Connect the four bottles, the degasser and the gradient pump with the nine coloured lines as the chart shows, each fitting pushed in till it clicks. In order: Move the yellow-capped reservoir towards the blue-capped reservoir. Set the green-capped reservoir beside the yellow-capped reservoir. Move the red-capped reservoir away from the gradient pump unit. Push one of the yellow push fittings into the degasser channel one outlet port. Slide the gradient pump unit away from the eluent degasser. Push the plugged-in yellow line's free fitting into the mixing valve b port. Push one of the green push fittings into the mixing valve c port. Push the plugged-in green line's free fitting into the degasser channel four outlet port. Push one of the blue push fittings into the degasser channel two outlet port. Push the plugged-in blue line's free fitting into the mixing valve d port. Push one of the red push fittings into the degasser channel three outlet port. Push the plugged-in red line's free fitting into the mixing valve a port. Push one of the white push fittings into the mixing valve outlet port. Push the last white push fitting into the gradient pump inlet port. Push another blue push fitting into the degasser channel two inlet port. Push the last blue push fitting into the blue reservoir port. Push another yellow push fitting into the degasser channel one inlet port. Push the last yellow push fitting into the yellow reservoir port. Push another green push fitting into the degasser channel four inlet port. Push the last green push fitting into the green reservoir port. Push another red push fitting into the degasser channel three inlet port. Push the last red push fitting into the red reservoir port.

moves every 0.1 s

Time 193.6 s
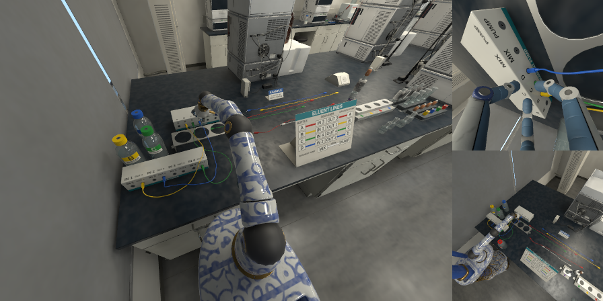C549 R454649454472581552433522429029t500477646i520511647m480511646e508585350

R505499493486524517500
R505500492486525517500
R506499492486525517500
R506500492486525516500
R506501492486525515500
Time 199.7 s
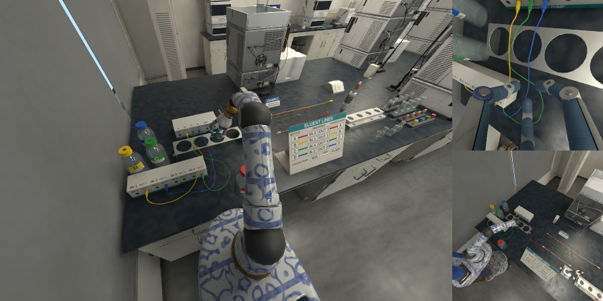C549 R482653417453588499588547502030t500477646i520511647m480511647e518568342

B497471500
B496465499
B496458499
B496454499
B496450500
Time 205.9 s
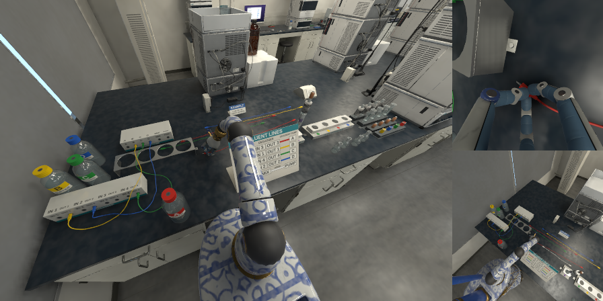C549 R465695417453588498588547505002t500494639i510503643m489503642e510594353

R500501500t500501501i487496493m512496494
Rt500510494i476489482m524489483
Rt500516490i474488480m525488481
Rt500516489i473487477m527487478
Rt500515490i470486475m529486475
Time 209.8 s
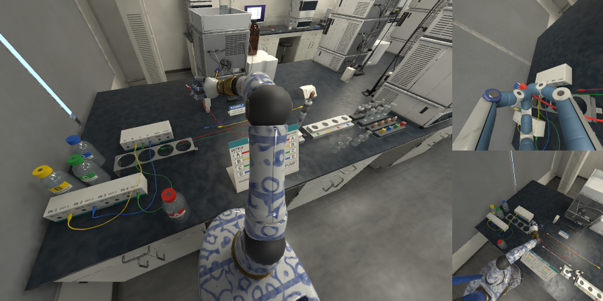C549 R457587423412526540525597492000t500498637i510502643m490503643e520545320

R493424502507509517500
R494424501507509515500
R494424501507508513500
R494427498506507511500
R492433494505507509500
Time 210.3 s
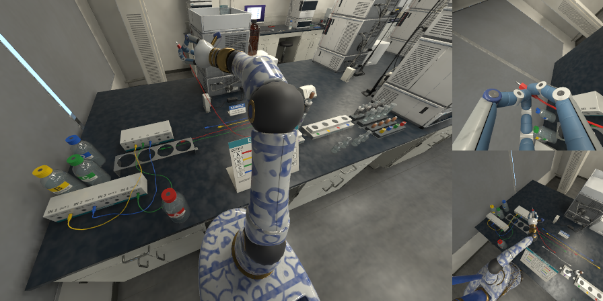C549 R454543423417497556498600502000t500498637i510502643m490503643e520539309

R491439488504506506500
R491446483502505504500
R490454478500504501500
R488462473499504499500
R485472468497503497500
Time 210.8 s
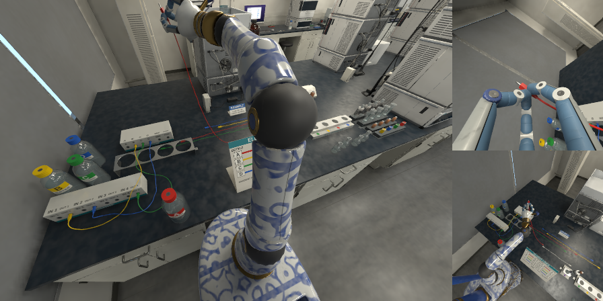C549 R448518412422494562495600504000t500498637i510502643m490503643e518534297

R484480464496502495500
R482490461495501493500
R481500459494501493500
R479511457494501492500
R478522454493500492500
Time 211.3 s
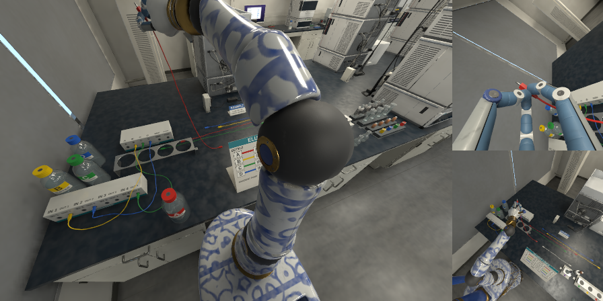C549 R440517393423507564506600495000t500498637i510501643m490503643e519531280

R476532452493500492500
R475541451493500491500
R473547452494500491500
R473551454494499493500
R473556458495499494500
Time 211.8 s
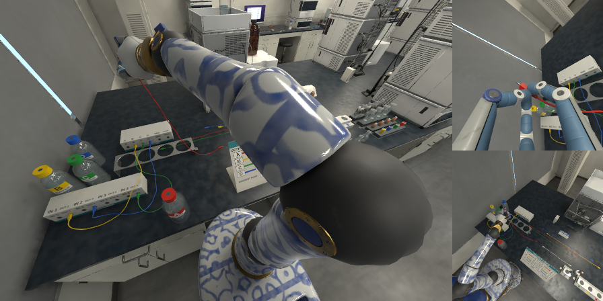C549 R425542366425525562519597484000t500499637i510501643m490503643e522531264

R472560461496500495500
R471562464497500496500
R471563467
R472565470498500499500
R471568472
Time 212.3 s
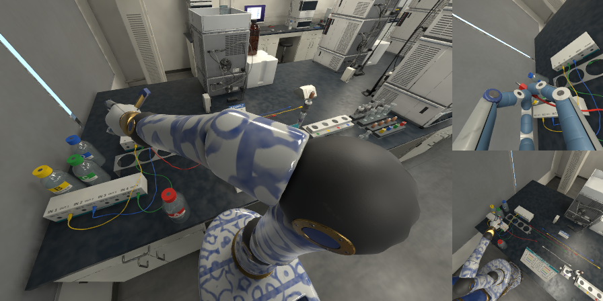C549 R411572349427530561524595481000t500499637i511501643m490503643e521531266

R470567474499499499500
R468567474
R468567474
R468567474499500501500
R469565474
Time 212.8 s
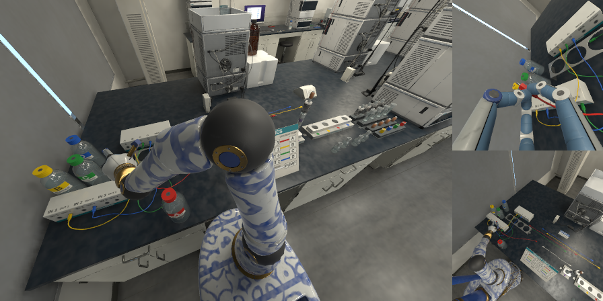C549 R393611333427532560524595480000t500499637i510501643m490503643e501534287

R470561476e443532540
R472556478
R474552481
R476547482
R479543484
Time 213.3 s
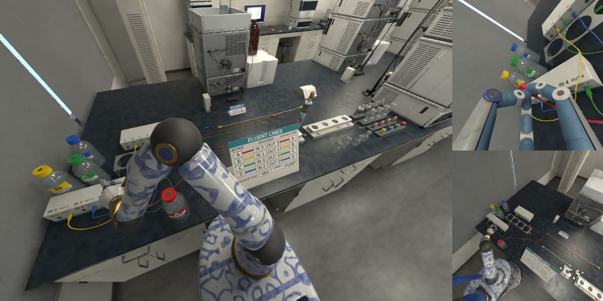C549 R380637323427532560524595480000t500499637i510501643m490503643e474553302

R482538486
R484533487
R487527489
R490522491
R492517493
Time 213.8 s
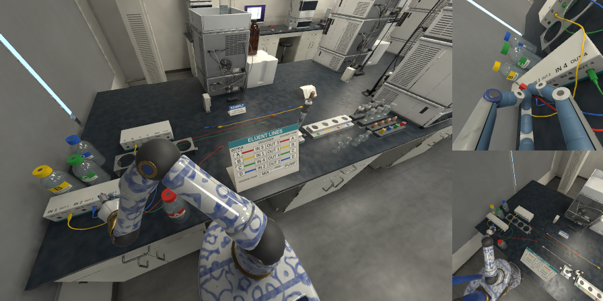C549 R371655316427531560524595480000t500499637i511501643m490503643e459568303

R494513495
R497508497
R499503499
hold
hold
R495503498496502498500
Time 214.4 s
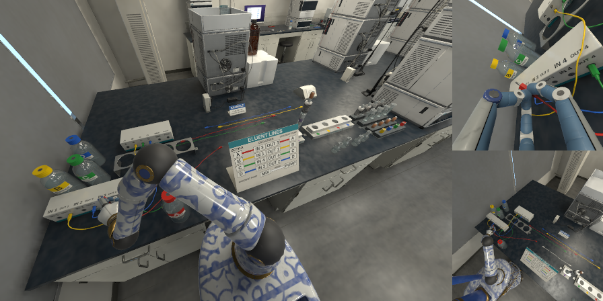C549 R370658315426531560524595480000t500499637i511501643m490503643e457571303

R490508496492505496500
R486513497487509494500
R483517498483513492500
R481523500480516490500
R480527502479518489500
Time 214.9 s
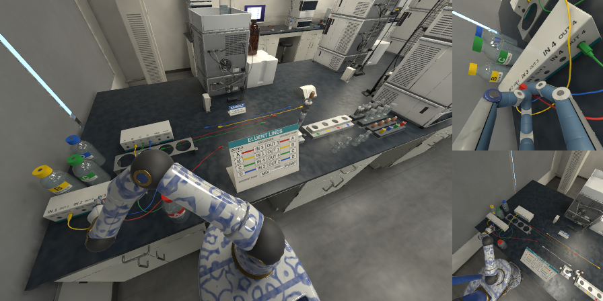C549 R363666314444554562529583453000t500499637i511501643m490503643e453577302

R486529502481521488500
R494529498482522488500
R502527494485521489500
R506523495489519490500
R505519504494512493500
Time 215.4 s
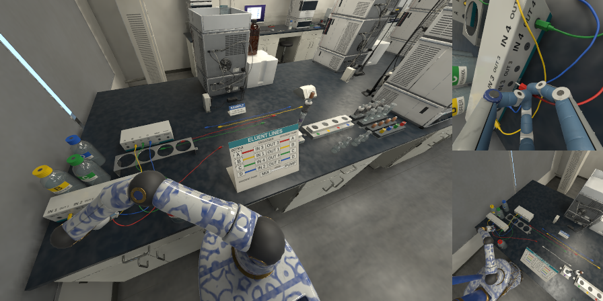C549 R361682313481580557519560422000t500499637i511501643m490503643e444596298

R500515514498505497500
R498509517500502500500
R497505512
R498501505
hold
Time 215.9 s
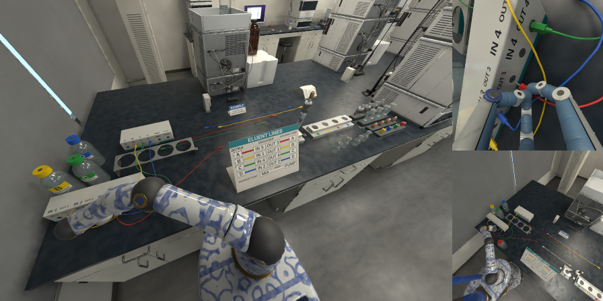C549 R361687318486581556517558420000t500499637i511501643m490503643e443602299

hold
hold
hold
R500498504497500499500
R499497507494500498500
R498499508
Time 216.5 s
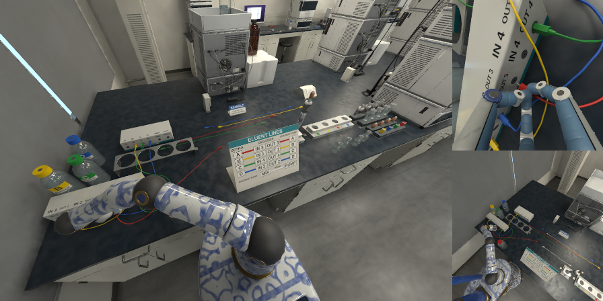C549 R360686320487584552518554418000t500499637i511501643m490503643e443602300

R498502505
R497502503500500500500
R498501503
R498500504
R499500504
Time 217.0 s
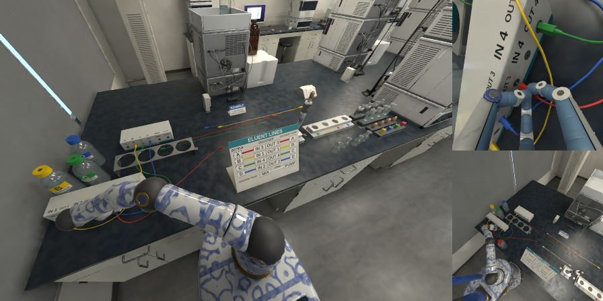C549 R359687322487585552518553417000t500499637i511501643m490503643e443605300

hold
hold
R500499501
hold
R500499501
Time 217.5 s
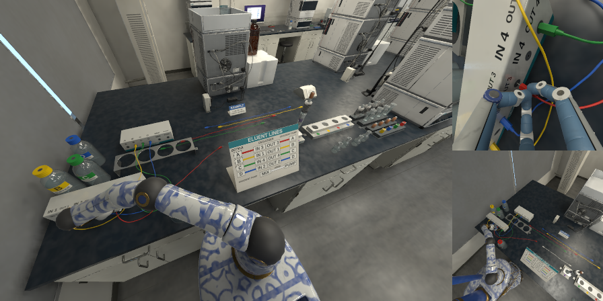C549 R359687322487585552518553417000t500499637i511501643m490503643e443605300

R499499503
R498499506
R498500508
R498500508
R497499508
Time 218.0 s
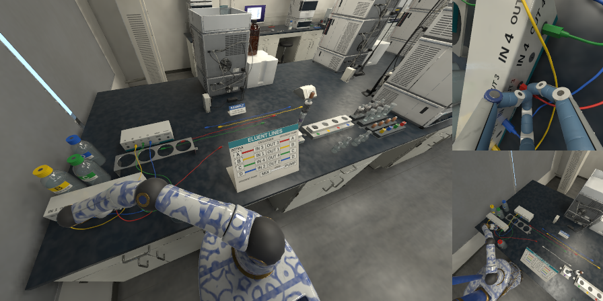C549 R358687324487585552518553417000t500500636i511502643m490504643e443606301

R497500508
R498500507
hold
hold
R500500502t500506497i472488477m526486478
R500500500500500500500t500497503i483494489m516492490
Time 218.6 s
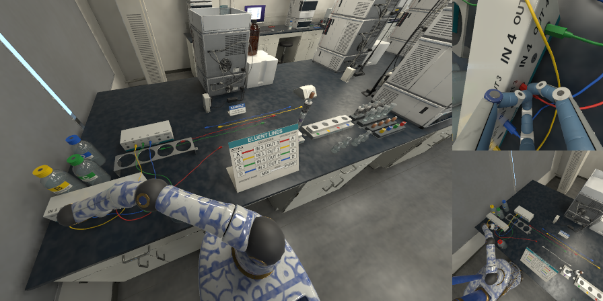C549 R358687325487585552518553417000t500500636i511502644m490504643e443607300

Rt500487509i498503500m501501501
R500499500t500480510i507508503m493506503
R503491497t500475509i511511503m488508503
R508482496t500481505m487509503
R519473500500502500500t500486503i506505501m493504501
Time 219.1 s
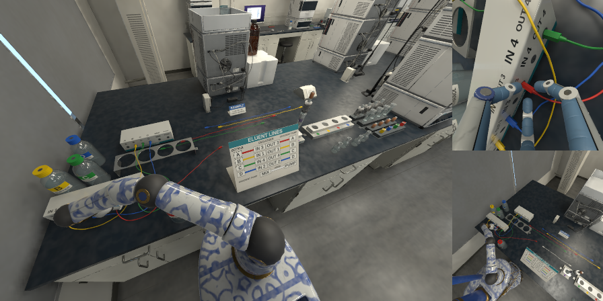C549 R360682324487585552518553417029t500479646i520511647m480512647e444602301

R530469507500505500500t500490502i501501500m499501500
R540471518501509500500t500493502
R547477526502513499500t500501500
R550485532502516498500t500505499m501499500
R551490534502516499500
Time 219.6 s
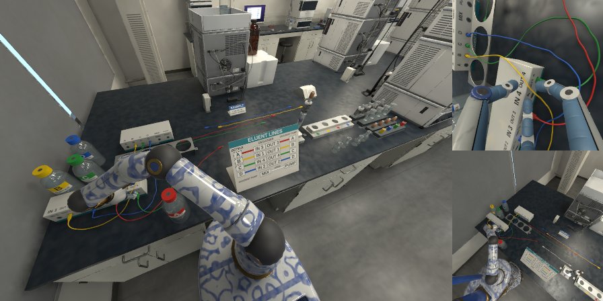C549 R383670336498583556501556417032t500475647i520512647m480512646e455583312

R551495535502515499500
R552498536501514498500t500502500
R552501537501513498500
R551502537502512499500
R551503537502512499500
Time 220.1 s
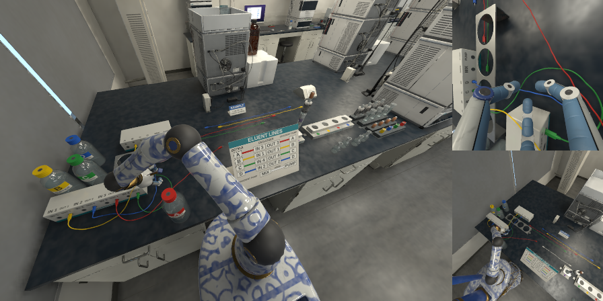C549 R410670355511581558482559421030t500477647i520512647m480511646e469573322

R551504537501511498500e525492518
R551505538501511498500e525495518
R550505538502512499500
R549505538502512499500
R548505539502511498500
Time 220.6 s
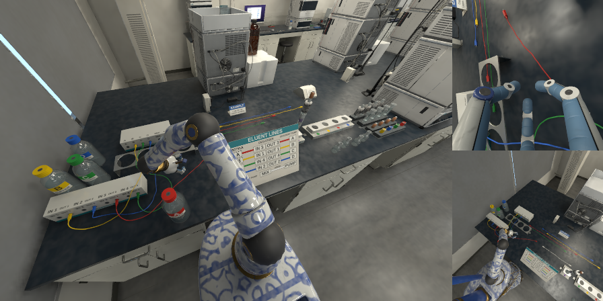C549 R437672375525579557468562428030t500477647i520512647m480511646e481569330

R548506541501512498500
R547506541501512499500
R545506543502513499500
R543506544503514498500
R541506547502515498500e512520519
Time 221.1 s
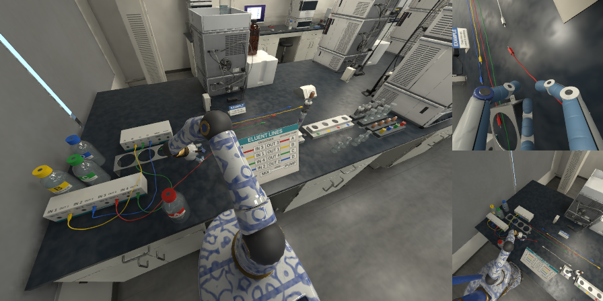C549 R461675398540576551453565440030t500477647i520512647m480511646e490573338

R537506548502515498500e511525519
R532509545502512498500
R525511539502508499500
R518513530
R512515521
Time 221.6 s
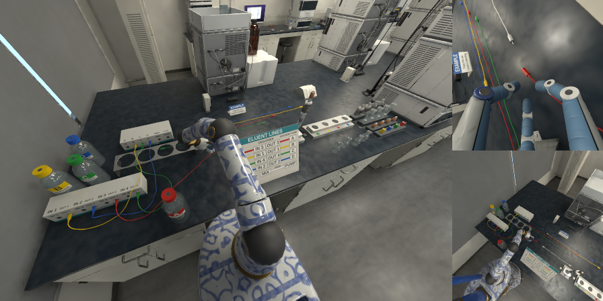C549 R474680417549575545446567449030t500477647i520512647m480511646e494586346

R507513512
R504509506
R501505502
hold
hold
hold
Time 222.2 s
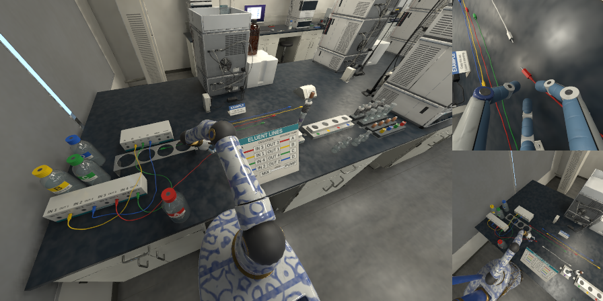C549 R476685421549574546446567449030t500477647i520512647m480511646e495590348

hold
R507501505
R514502511500501500500
R520506516500503500500
R521511517500504500500
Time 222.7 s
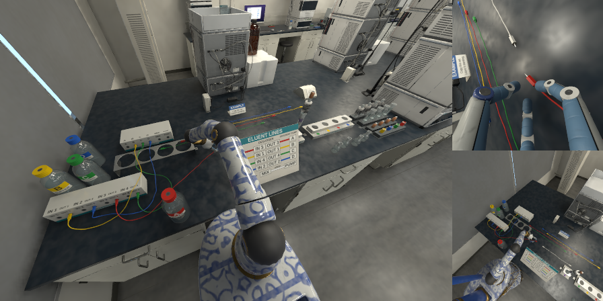C549 R481686425550574545445567450030t500477647i520512647m480511646e497592349

R517515514500504500500
R509517507500503500500
R503515502
R501512501
R501508501
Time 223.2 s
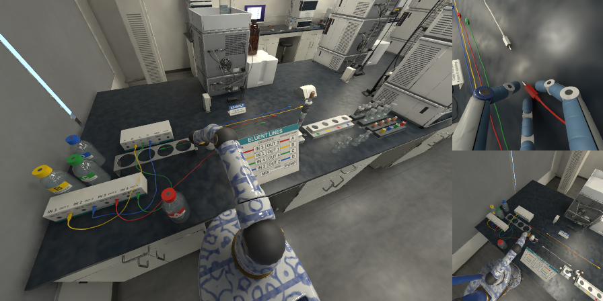C549 R486694428552574542443567452029t500477647i520511646m480511646e497600351

R500505500
hold
hold
R500502500500501500500m500503501
Rt500501500i499502501m501502501
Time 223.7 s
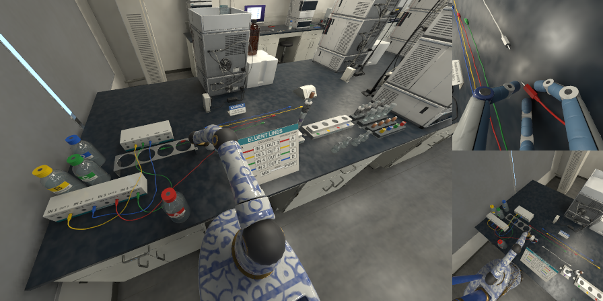C549 R486694429552574542443567453028t500477647i520509646m481509646e497601351

R500502500500500500500t500507497i492497497m508497497
Rt500516493i480491490m519491490
R501502500t500524487i471485481m529485481
Rt500518491i478488485m522488485
Rt500507497i484494491m517494491
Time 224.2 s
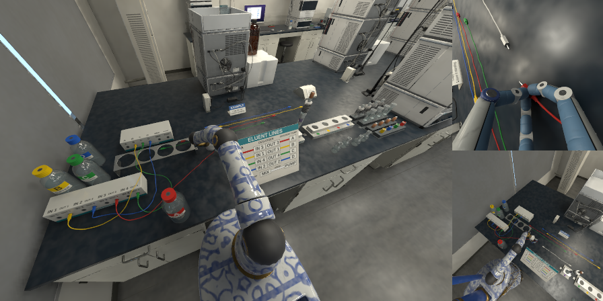C549 R486695428552574542443567453002t500494639i511503642m490503642e497601351

Rt500513492i473488479m527488479
R500500500t500514491i472488478m528487478
Rt500515490i472487476m528487476
R500501500i471487476m529487475
hold
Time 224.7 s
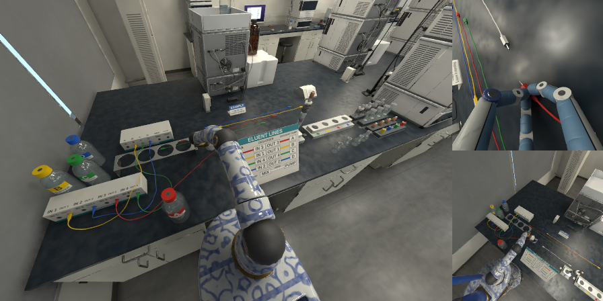C549 R486695429552574542443567453001t500496639i510502643m490502643e497601351

R500501500
hold
R500501500
hold
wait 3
R498491499
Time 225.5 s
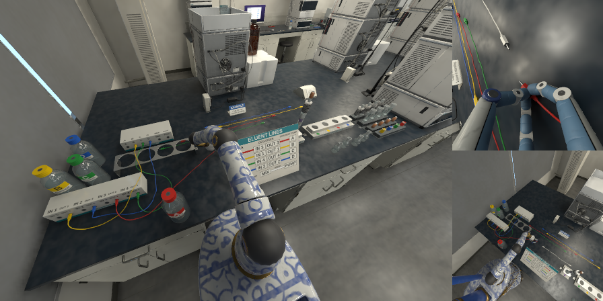C549 R486695428552574542443567453001t500496639i510502643m490502643e497601351

R496480497
R491466494
R484458490500499500500
R473456483500494500500
R466460477499489500500
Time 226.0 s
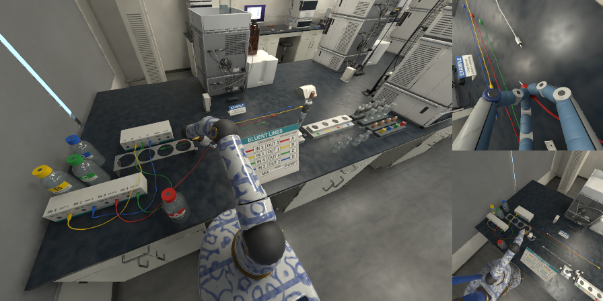C549 R477677423549574546446567449001t500496639i510502643m490502643e496588347

R467474473498482501500
R474490472498475501500
R488508473498471501500
R500520475498469501500e522477494
R507522475497468501500
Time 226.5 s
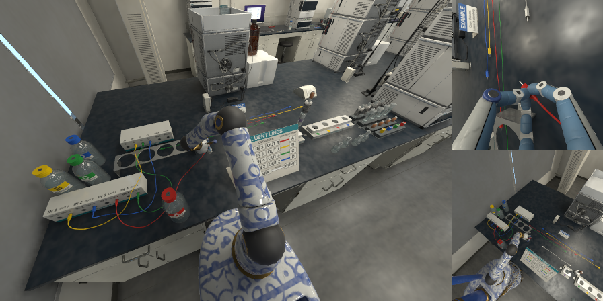C549 R468678409521576561475565428001t500496639i510502643m490502643e501571341

R508517474497468501500
R504508474497468501500
R499500476497468501500
R493496481497467500500
R489494489497470499500
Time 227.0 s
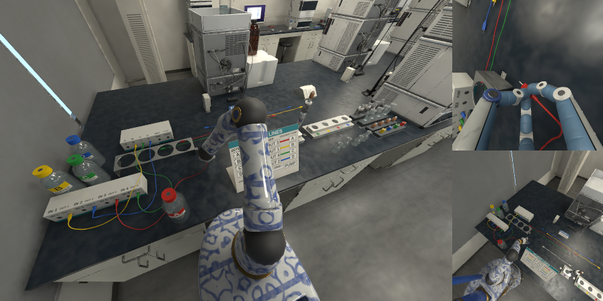C549 R467680397485580558520560423001t500496639i511502643m490502643e513562337

R493489512498481500500
R499481532499492500500
R501471535
R497464524
R494467513e451482468
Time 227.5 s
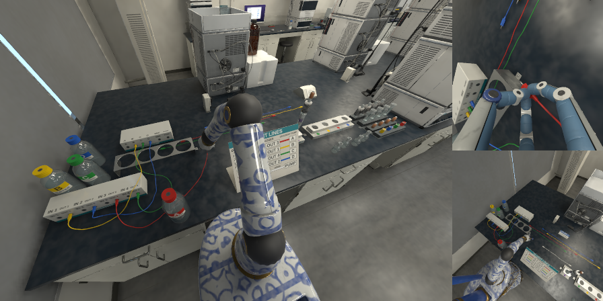C549 R465667409478581555529559425000t500496639i510502643m490502643e508556331

R491474506500500500500e441489464
R489478501500500500500e448495467
R489478498
R489480495
R489483494
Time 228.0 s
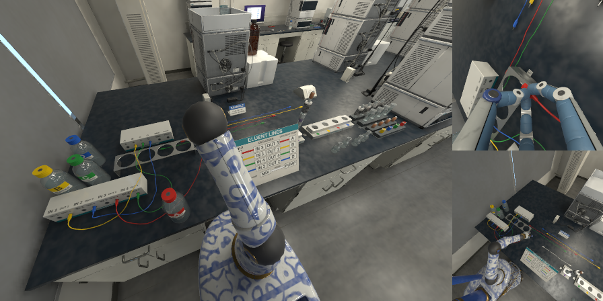C549 R459655409478580555529559425000t500496639i510502643m490502643e486552315

R491488495
R494492497
hold
hold
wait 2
B499500500
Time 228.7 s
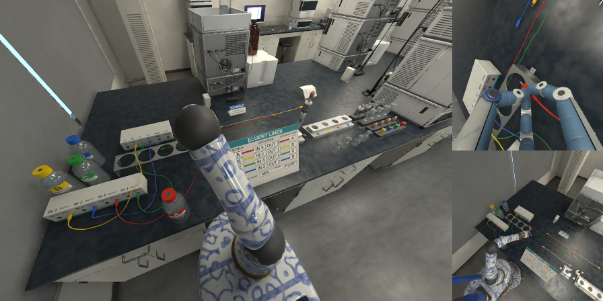C549 R457652408478580555529559425000t500496639i511502643m490502643e482551311

B493500500
B483500500
B480500500
B487500500
B496502500
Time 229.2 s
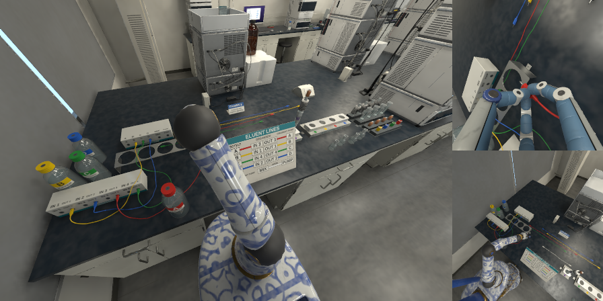C549 R457652408478580556529560425000t500496639i511502643m490502643e482551312

B500507500
B501513500
B501519500
B502525501
B502530501
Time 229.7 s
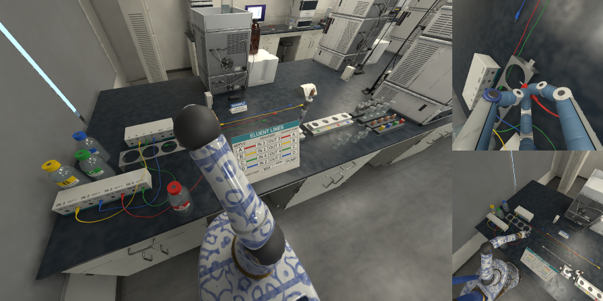C549 R457653408478580555529559425000t500496639i511502643m490502643e482551311

R499499499 B502535500
B503540500
B503544501
B503547501
B503551501
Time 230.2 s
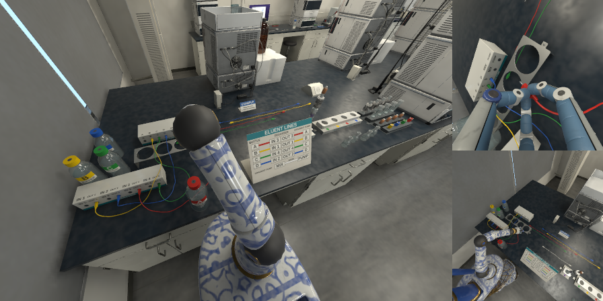C549 R457652408478580555529559425000t500496639i511502643m490502643e482551311

B504554501
B504556501
B504557500
B504557500
B504557501
